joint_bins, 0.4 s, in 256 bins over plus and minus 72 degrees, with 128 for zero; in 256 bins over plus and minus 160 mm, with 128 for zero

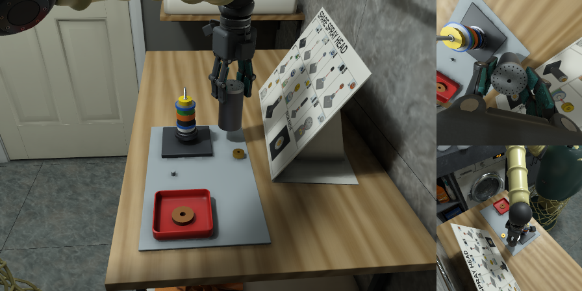R joints 131 -8 54 70 -35 -75 119, 751 259 142, 0 1 -100, 89 45 0, 55. Torso joints 424. Camera 644 -502 540, 8 80 -59, 100 -9 2

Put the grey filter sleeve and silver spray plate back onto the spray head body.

135 129 133 121 132 115 126 104 128
